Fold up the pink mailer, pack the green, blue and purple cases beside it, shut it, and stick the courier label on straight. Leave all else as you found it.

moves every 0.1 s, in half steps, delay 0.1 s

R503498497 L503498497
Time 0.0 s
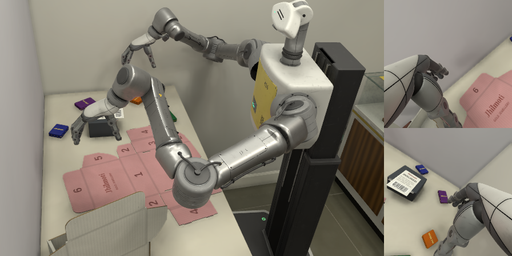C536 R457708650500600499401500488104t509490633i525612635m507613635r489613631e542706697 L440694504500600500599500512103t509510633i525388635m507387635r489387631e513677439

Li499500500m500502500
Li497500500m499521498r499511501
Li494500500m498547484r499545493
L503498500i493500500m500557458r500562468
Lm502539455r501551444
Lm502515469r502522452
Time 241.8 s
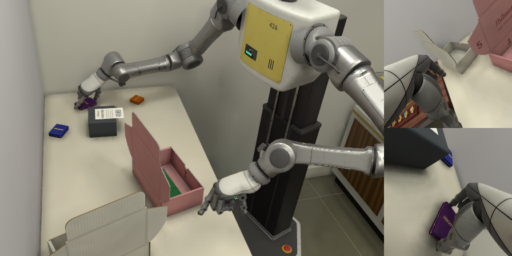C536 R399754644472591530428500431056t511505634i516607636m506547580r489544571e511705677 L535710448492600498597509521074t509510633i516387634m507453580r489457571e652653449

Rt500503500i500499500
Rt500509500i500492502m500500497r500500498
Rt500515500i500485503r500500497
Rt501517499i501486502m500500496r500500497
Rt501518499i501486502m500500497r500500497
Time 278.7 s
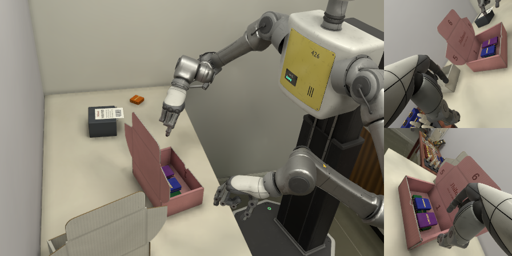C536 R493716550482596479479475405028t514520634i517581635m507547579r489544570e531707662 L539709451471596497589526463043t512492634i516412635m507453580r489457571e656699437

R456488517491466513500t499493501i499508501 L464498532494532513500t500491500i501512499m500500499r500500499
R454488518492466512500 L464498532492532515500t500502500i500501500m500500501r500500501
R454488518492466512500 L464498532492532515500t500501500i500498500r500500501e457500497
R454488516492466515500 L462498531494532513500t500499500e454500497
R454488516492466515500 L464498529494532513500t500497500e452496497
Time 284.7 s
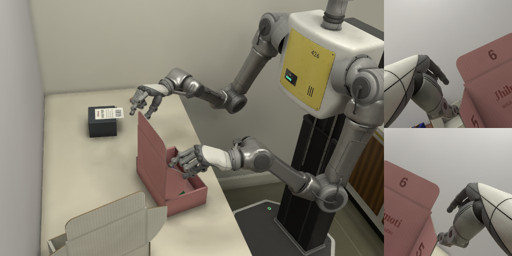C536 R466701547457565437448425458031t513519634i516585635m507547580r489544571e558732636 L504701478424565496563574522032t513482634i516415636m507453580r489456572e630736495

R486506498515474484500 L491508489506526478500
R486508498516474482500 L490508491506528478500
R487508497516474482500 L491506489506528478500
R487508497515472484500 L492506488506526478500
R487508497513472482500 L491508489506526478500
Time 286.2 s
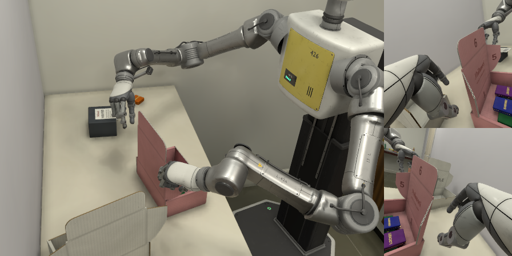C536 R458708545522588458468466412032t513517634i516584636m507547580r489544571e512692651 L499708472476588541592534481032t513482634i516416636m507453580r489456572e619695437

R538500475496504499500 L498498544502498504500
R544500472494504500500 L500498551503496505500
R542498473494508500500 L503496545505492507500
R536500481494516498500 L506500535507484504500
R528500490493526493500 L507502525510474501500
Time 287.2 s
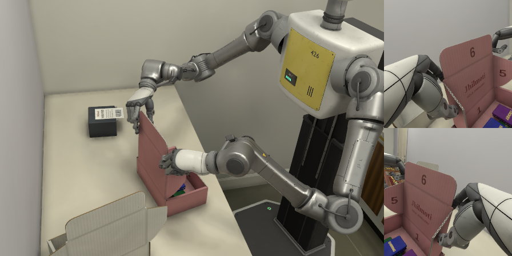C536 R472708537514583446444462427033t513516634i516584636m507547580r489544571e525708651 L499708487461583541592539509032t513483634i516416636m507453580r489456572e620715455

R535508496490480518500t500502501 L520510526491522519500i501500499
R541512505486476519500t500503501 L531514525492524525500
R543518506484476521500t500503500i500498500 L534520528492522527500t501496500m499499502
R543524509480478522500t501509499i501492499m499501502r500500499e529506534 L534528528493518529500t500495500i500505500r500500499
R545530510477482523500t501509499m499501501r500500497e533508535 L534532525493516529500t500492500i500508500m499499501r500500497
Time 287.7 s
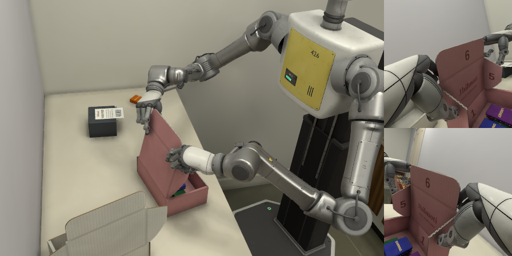C536 R479710536510579439456449426034t513514635i516584635m507546576r489544571e530708658 L503710494454578542585553495034t513485634i516416635m508454577r489456572e629716454

R542538510483486522500t500502499i500503500m500501503r499500500 L534540525490514526500t500492500m500499500r500500497
R537542509490488523500i500506501r500500501 L530544521487512521500t500498500i500496500m500500503r500500501
R533542511499490523500m500501504 L526544515485510511500i500493500m500500504
R526544513507492517500t500501500i500501500m499501505 L523544510483506501500
R516542512515494508500m499501505 L520540504487506491500i500499500m500499504
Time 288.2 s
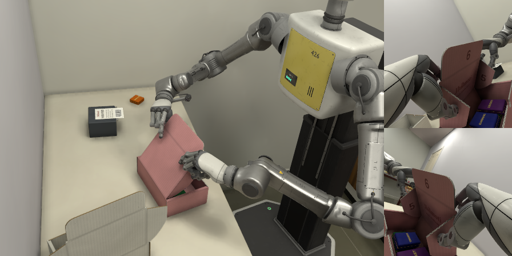C536 R488717540503570429479431431032t513517634i516584636m507546577r489544571e538709667 L511718499441570541569570479029t513482634i516419635m507453578r489457570e642716452

R508536512520494499500m500501505 L515532498490508484500
R502522513527488494500t500502501 L511520494491510476500m500500501
R499510513529484494500m501500500 L509508492490514472500m500500499
R499506513530484500500m500499497 L509504492484518475500m500500498
R499504510529482507500t500499500i500497500 L509502492479518479500i500502500
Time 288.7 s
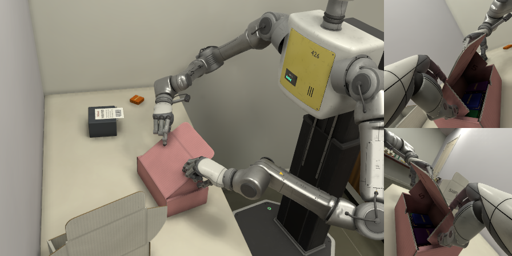C536 R491727544506581442487443419033t513518634i516586635m507548583r489544571e533704669 L516727499454581537575557467032t513482634i516414635m507453582r489456571e639707443

R501502511528480511500i500496500 L511502494475518483500
R501502511528480514500i500495500 L510502495474520485500i500503500
R502504510528480514500 L510504495474520485500
R504510511526480513500i500495500 L510510495475520486500i500503500
R508524509519480509500 L511524499482522490500
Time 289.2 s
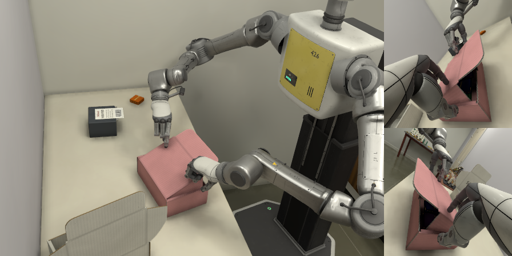C536 R491729548507594466506466406033t513517634i516586636m507547580r489544571e521693666 L519729497475594524575534444032t513482634i516415635m507453580r489456571e628691432

R509532508512480505500i501495500 L511532502488520492500
R507522504507486501500i501496499 L509522502494512495500i501502500
L506506502
R504500501
hold
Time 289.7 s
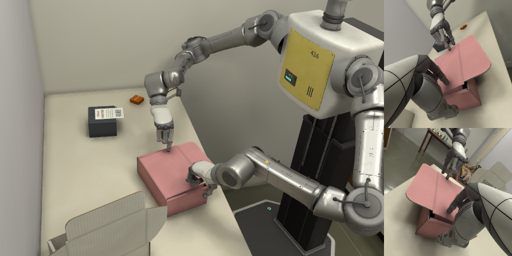C536 R492735550506598480523479405031t513517634i516582635m507547580r489544571e517691663 L521735496486598515568521429031t513482634i516416635m507453580r489456571e622686430

R501494501t500499500i501501501 L500494500t500502500i500499500
R498472506t499496500i500506501 L496474496t499506500i500494500
R496448510501502501500t499492499i501511500 L485454492497500497500t499509500i500490500
R504450501501510501500t498490500i500515500 L457460497487498491500t499510500i500489500
R515466486503520500500t498489500i500514500 L424480505476494484500t499510500i500489500
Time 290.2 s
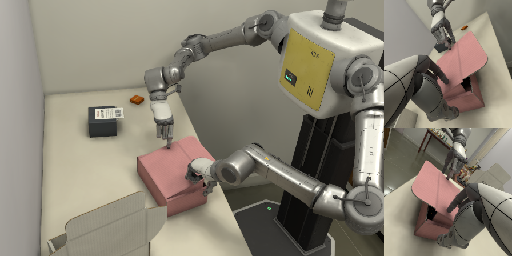C536 R492729552505598480522479405038t512513634i517588636m507547580r489544571e516688665 L520730495487598514568519429039t512487634i517411635m507453580r489456571e620682429

R521482473504528498500t498490500i499510500 L403494510472492480500t498511500i499489500
R528492466504534498500t498490500i499508500 L399498512470492479500t498511500i500489500
R534496461504538498500t499490499i500508499 L402502512470492479500t498510499i500490499
R536494460503538500500t498491499i500508499 L414508509473494482500t499508499i501492499
R536496460504538501500t499494499 L449528506482496490500i500495499
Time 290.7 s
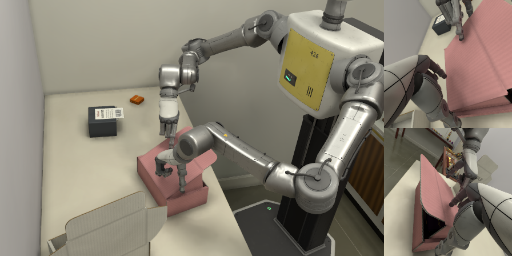C536 R497724544502599483495483402065t510496634i516607635m507547580r489544571e518694661 L495729496506599490573489433066t510505634i516392635m507453580r489456571e587675441

R534496458504538501500 L485546502
R536494457506536500500 L503538497t500501500
R536494457504536498500
R534496458506538500500
R531498458506538500500
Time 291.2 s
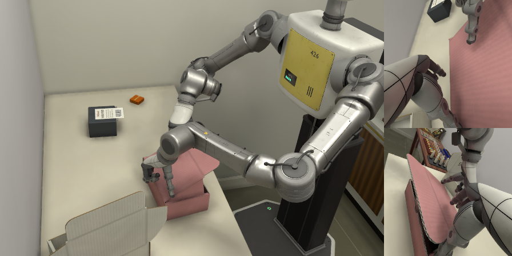C536 R506723534498599487461487409075t508488632i516612634m507547580r489544571e524710645 L489736496511598483574480435075t509511633i516387634m507453580r489456571e579676448

R531496458506538500500t500503501 L501500501t500498501
R531496458506538500500
R533498457506536500500t500504501 Lt500497501
R530498460506534500500t501505502 Lt500496501
R520498475506522500500t501505502
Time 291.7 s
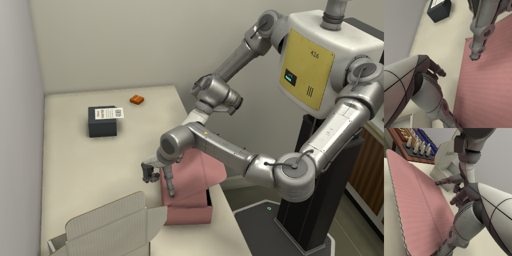C536 R514722523496600493431492428076t508487632i516612634m507547580r489544571e530719621 L489736496511598482573480435075t509512633i516387634m507453580r489456571e579676448

Rt501506502
R503500500
Rt501505502 Lt500497501
Rt500501500
Ri502500500m500500504r500500501 Lt500497501
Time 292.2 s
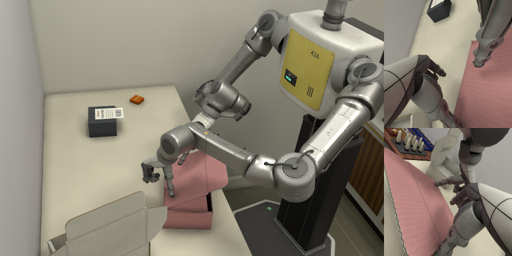C536 R516722520495600495424493435073t509490633i516612634m507547580r489544571e532720614 L489736496511598482573480435074t509511633i516387634m507453580r489456571e579676448

Ri504500500m499502521r499498514
Ri507501500m498523544r498508540 Lt500497501
Ri507501501m500558547r497548556
Rm501560529r498567542
Rr500555515
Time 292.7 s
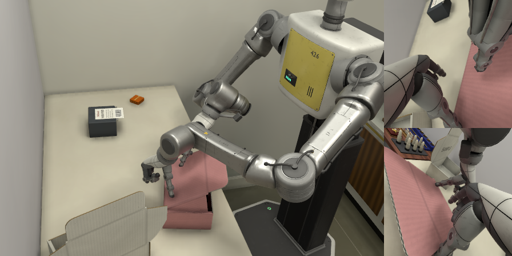C536 R516722520495600495424493435087t509489633i523613634m505572628r487556616e532720614 L489736496511598482573480435073t509510633i516387634m507453580r489456571e579676448

Rm501515499r503525500
Rm500505499r502509498
R502498504m500502500
R500496521
R498494541500502500500
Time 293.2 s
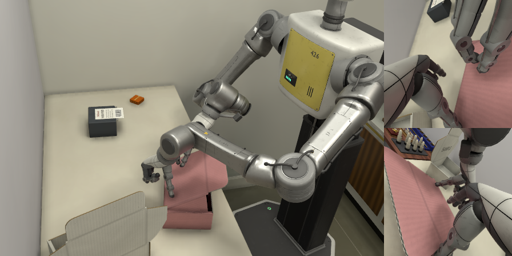C536 R516722520495600496425493435104t509490633i525611635m506613635r489613631e532720614 L489736496511598482573480435073t509510633i516387634m507453580r489456571e579676448

R503500556500514500500
R511506563500524500500
R517510566501530501500
R520512565501534501500 L501496501t500498500
R528516556500532503500 L492480501
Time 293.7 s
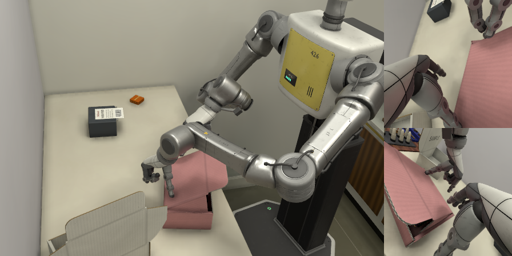C536 R517723535494600496415493447104t509490633i525611635m506613635r489613631e537724623 L489736496511598482573480435073t509510633i516387634m507453580r489456571e579676448

R540520546500528503500 L486466495t500499500
R561528527500522506500e585538498 L493464472500502500500t500502500
R581536508499516507500e627550484 L507470444500504500500
R593538497499514507500e645546484 L518474428500506500500t500502500
R593538494499512507500e620530494 L522478421500506500500
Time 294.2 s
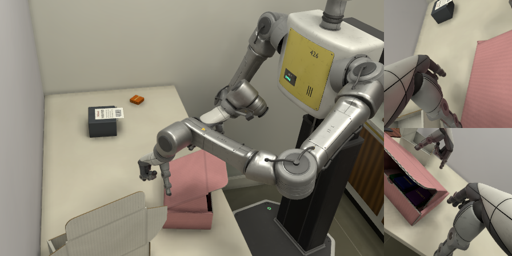C536 R530730546490599496406489469104t509490633i525611635m506613635r489613631e559733626 L487729490511598482572480434073t509509633i516387634m507453580r489456571e579671446

R588538495499512507500e584514502 L521480422500506500500
R577538491499512507500 L517484430500506500500
R554534473499508504500 L509488457
R531528453499506504500 L503494487
R515524441499506501500e508502448
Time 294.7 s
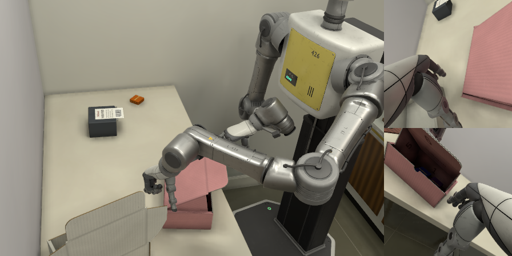C536 R551740542482598497404482479104t509490633i525611635m506613635r489613631e582738625 L492725472509598482569481430074t509510633i516387634m507453580r489456571e587666438

R508522437499504501500e501500445
R506522436499504501500e504498445
R508520440497504503500e505496449
R506512466499502501500
R502502491
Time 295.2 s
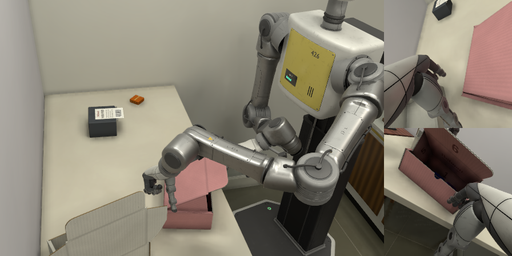C536 R554747525479598497403479484104t509490633i525611635m506613635r489613631e585738610 L492725471509598482569481430074t509510633i516387634m507453580r489456571e587666438

hold
hold
hold
hold
R500500503
hold
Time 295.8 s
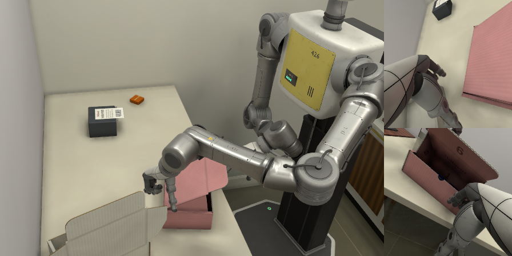C536 R554747523479598497403479484104t509490633i525611635m506613635r489613631e585738609 L492725471509598482569481430074t509510633i516387634m507453580r489456571e587666438

hold
R500498503
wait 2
R489498501
R477500499
R473500503499496501500
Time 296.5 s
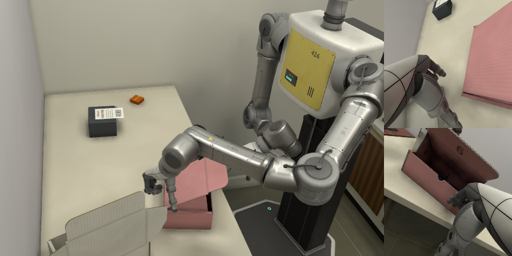C536 R553747523479598497403479484104t509490633i525611635m506613635r489613631e584738609 L492725471509598482569481430074t509510633i516387634m507453580r489456571e587666438

R474498509499494501500
R475498513500490500500
R476498518500490500500
R476498518500490500500
R476500518500488500500m500502499e468496530
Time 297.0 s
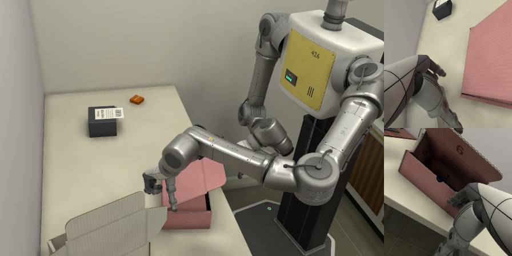C536 R545747525479598495405479478104t509490633i525611635m507611636r489613631e579738614 L492725472509598482569481430074t509510633i516387634m507453580r489456571e587666438

R474500517500488500500e465496530
R474498517500488500500e469496529
R474498514500488500500e472496529
R474498514500490500500m500502500e472494529
R474498514500490500500
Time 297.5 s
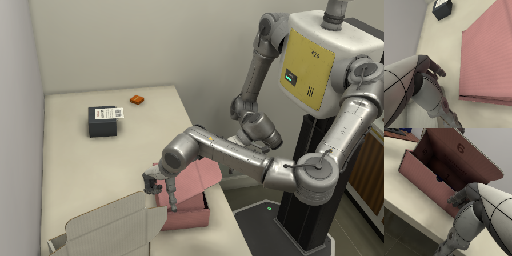C536 R539747529480598494408479468104t509490633i525611635m507612635r489613631e571737622 L492725472509598482569481430074t509510633i516387634m507453580r489456571e587666438

R472498513500488500500
R474498512499488501500m499502500
R475498510499490501500
R485498508
R496498504499498499500
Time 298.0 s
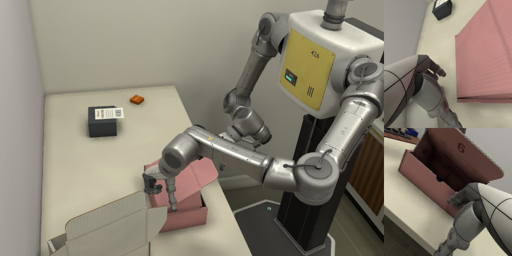C536 R531747531480598491412479458104t509490633i525611635m506613635r489613631e564735629 L492725472509598482569481430074t509510633i516387634m507453580r489456571e587666438

R501500501
hold
Rm500500499
L501498501
R504496520m501500500 L496502510500504500500
R510488555 L490512526499510501500
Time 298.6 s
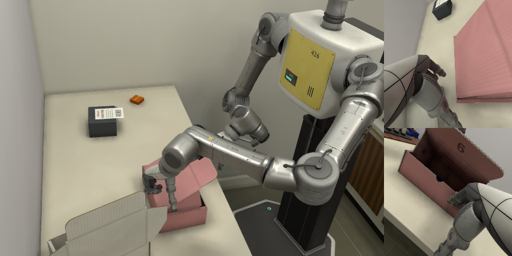C536 R530747532481598490412479457104t509490633i525611635m506613635r489613631e563734630 L492725472509598482569481430074t509510633i516387634m507453580r489456571e587666438

R501482581500502503500m500499500e500488575 L484518539499514501500
R479478591498502506500m500499500e487478590 L483518544500516500500
R453468571e472474571 L485522535500512500500
R437452535500500503500e452478524 L490530520500508500500
R428440503e434480487 L496534507
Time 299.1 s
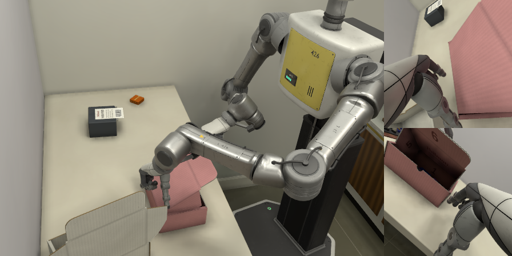C536 R525742550479597489413476458104t509490633i525611635m507613635r489613631e562730648 L488730480507598481561481423074t509510633i516387634m507453580r489456571e581669443

R421434486e426482466 L501538499
R426428478500500500500e423480451 L504528498
R440422471501500499500e422478437 L504512501
R453414466503500497500e423474421 L503500503499500501500
R462408458502500494500e422468407
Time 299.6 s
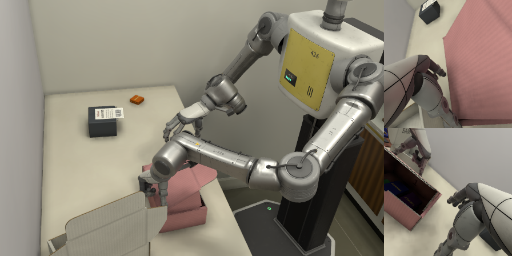C536 R506724546479597490413477457104t509490633i525611635m507613635r489613631e543725639 L487738481507598481559481422074t509510633i516387634m507453580r489456571e580673446

R473414449504500493500e430464398 L503498500
R479424442504500493500e441460397
R492448431504502493500
R508476416502500494500
R520498405503500497500
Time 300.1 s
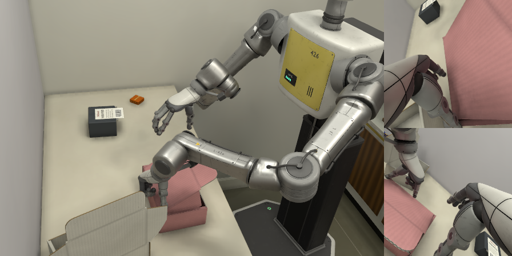C536 R499704532487599493411485457104t509490633i525611635m507613635r489613631e526716612 L487738481507598481559480422074t509510633i516387634m507453580r489456571e580673446

R524508406503500497500e499480422
R528522426501500496500e489478455
R532538461501500496500e495494490
R533548484501498496500e512512505
R535550485500494494500e516514506
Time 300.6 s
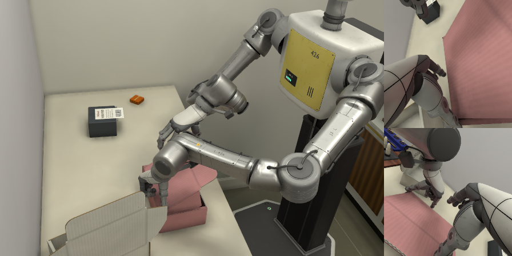C536 R505708511491600497410490457104t509490633i525611635m507613635r489613631e525711595 L487738481506598481559481422074t509510633i516387634m507453580r489456571e580673446

R534550479501494493500e500504506
R530546476502494494500e493496502
R524540473501494496500e502500494
R524538473501494496500e504500493
R519528482501496496500e497496495
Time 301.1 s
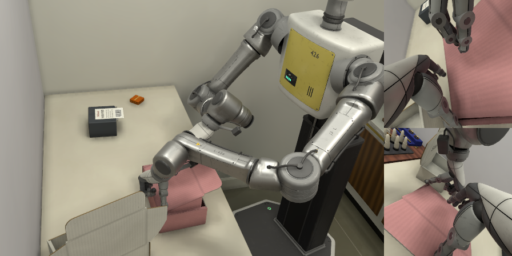C536 R514721504496600499413496452104t509490633i525611635m507613635r489613631e527713595 L487738481507598481559481422074t509510633i516387634m507453580r489456571e580673446

R508512494e496496499
hold
hold
R507506495e496496499 L512500505
R514516491e494494498 L519504506
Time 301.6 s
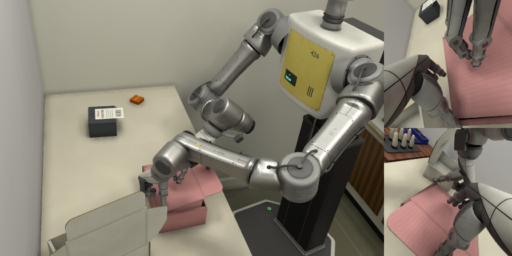C536 R516725502498600499413498450104t509490633i525611635m507613635r489613631e527712594 L487738481506598481559481422074t509510633i516387634m507453580r489456571e580673446

R516522490497500503500t500501499 L516508503
R515524492495500506500t500503500 L506510502
R514530499491500516500t501504500 L503508503i501501501
R512534505486500525500t501504501 Li502502501
R510532506483500528500
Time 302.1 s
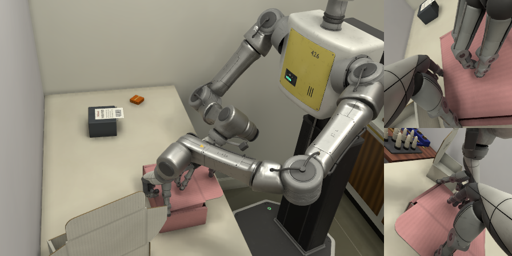C536 R519731499492600496414491450104t509491632i525611635m507613635r489613631e528714596 L489740481506598481560481422075t509511633i515387634m507453580r489456571e582674445

R510524506482500529500t500503501 Li503502501
R509522508483500531500e505510531
R507522507483500531500 Lt500498500
R510522506482498529500t500500501 Lt500498501i503502501
R515522510482498529500t500499500
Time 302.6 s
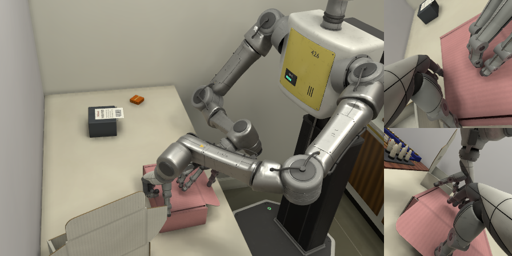C536 R520737500466592481420462454100t510495633i525611635m507613635r489613631e531718604 L489740481506598481560481422074t509511633i516387634m507453580r489456571e582674445

R515522510482500532500
R513518509483500528500e508508512
R502502504494500510500
R487486497502500494500 Li503503501
R481474494506500490500
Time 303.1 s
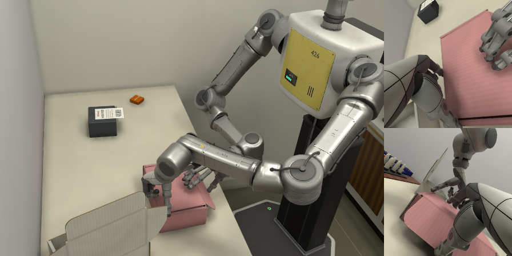C536 R523740501448580470431440460099t510496634i525611635m507613635r489613631e533720608 L489740481506598481560481422074t509510633i516387634m507453580r489456571e582674445

R478466494505500491500
R474466493505500488500
R470472492509500484500
R467476489512500481500e473476479
R468480488510500482500 Lt500498500i503503501
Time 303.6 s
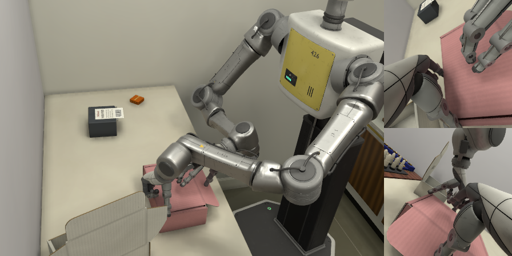C536 R518734499458587475425451456104t509491633i525611635m507613635r489613631e529717605 L489740481506598481560481422073t509510633i516389634m507453580r489456571e582674445

R480488493506500490500 Li503504501
Li502505501
Li501506502
Lt500497500i501506502
Li501507502
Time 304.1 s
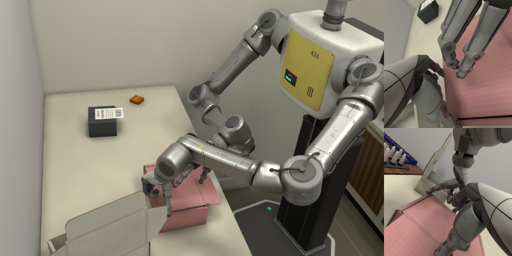C536 R513731497468593481420463453103t509493633i525611635m507613635r489613631e526714602 L489740481506598481560481422072t509510632i517391635m507453580r489456571e582674445

R501498501 Lt500496501i501508502
hold
Li501507502
hold
hold
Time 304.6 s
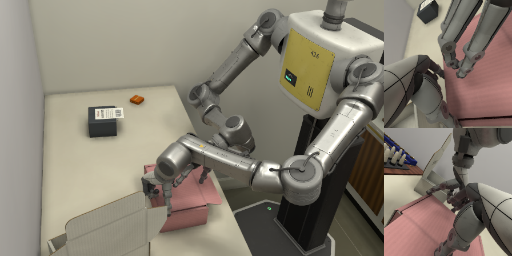C536 R513731498467593481420462453102t509493633i525611635m507613635r489613631e526714602 L489740481507598481560481422069t509510632i517396636m507453580r489456571e582674445

Li501504501
hold
Li501502500
hold
Li500501500
hold
hold
Li501501500
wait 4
Li501501501
hold
Li501502501
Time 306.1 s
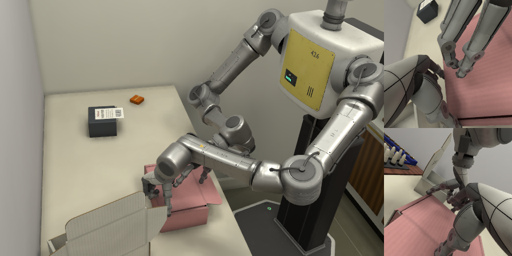C536 R513731498467593481420462453102t509493633i525611635m507613635r489613631e526714602 L489740481507598480560480422069t509509633i517396636m507453580r489456571e582674445

hold
Li501502500
hold
Li501500500
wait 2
R504502501506502487500
R507506501514502475500
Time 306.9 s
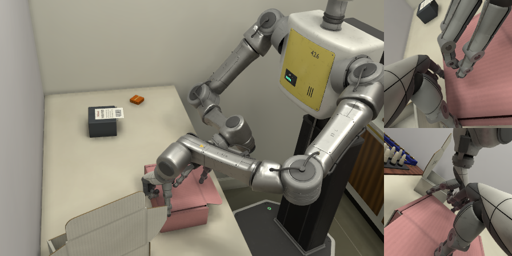C536 R513731498467593481420462453102t509493633i525611635m507613635r489613631e526714602 L489740481507598480560480422069t509509633i517395636m507453580r489456571e582674445

R513506501517502472500t500499500
R517504502514502475500t499497500
R529502507508502485500t499496500e506500487 Li500501500
R539504513
R536508513495500509500
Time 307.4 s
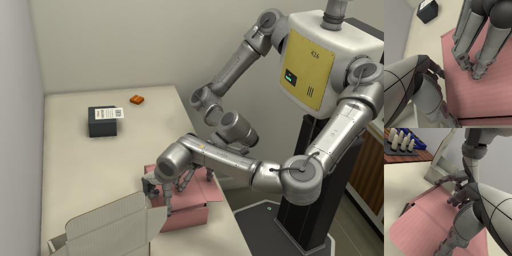C536 R518733498488599493413486452104t509490633i525611635m507613635r489613631e528714597 L489740481507598480560480422069t509509633i517395636m507453580r489456571e582674445

R523510510489500522500
R512516508486500528500
R507520507485500529500
R502520504483500531500e500506527 Li501501500
R495520503483498531500e496502523
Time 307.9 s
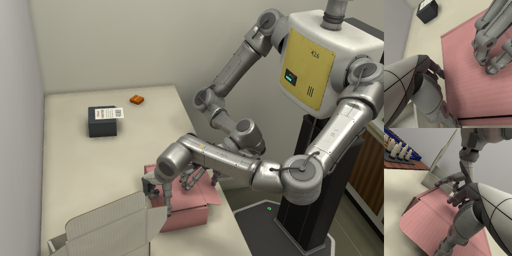C536 R523737500467593482419463455104t509489633i525611635m507613635r489613631e532718601 L489740481507598480559480422068t509509633i516396636m507453580r489456571e582674445

R487514499486498525500e493500517
R482506500491500516500 Li501501501
R479498497t500503501
R481496497t501506502 Li501502501
R487496499t501509503
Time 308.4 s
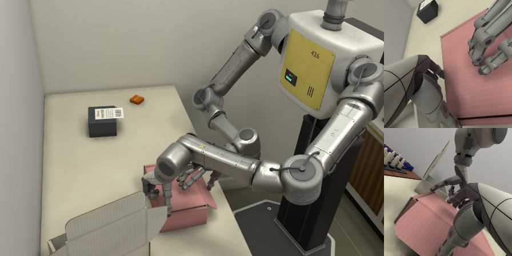C536 R519738499454585475425448459104t508483630i525611635m507613635r489613631e531718605 L489740481507598480560480422069t509509633i516395636m507453580r489456571e582674445

Rt501511503
R494498500t502512504
Rt502513504 Li502502500
Rt502514504
Rt502515504 Li502501500
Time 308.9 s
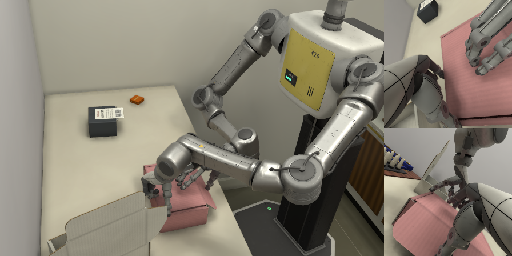C536 R518738499454585475425448459104t508485631i525611635m507613635r489613631e530718605 L489740481507598480560480422068t509509633i516396636m507453580r489456571e582674445

Rt502514504
Rt502514504
Li503502501
hold
Rt502513503
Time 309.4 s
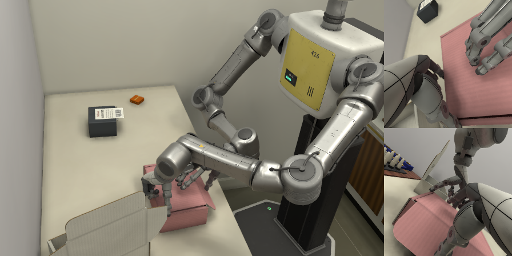C536 R518738499454585475425448459104t509489633i525611635m507613635r489613631e530718605 L489740481507598480560480422068t509509633i516396636m507453580r489456571e582674445

Li502503501
Rt502513503
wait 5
Li502504501
hold
hold
Li502503501
hold
hold
hold
hold
Rt502512503
Rt502511502 Li502503501
Rt501510502
hold
R497500500499500501500t501508502 Li502503501
